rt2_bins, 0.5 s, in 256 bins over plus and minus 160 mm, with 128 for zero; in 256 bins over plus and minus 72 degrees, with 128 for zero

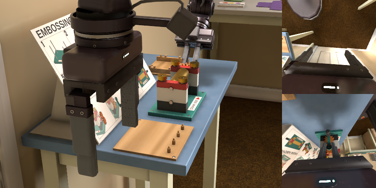R 528 -324 79, 0 71 -70, -100 0 -1, 17. L 433 419 243, 0 0 -100, 0 100 0, 110. Base. Camera 239 812 484, 34 -86 -39, -93 -35 -2

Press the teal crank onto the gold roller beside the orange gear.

0 128 136 128 128 128 128 233 128 128 128 128 128 128 0 128 128 128
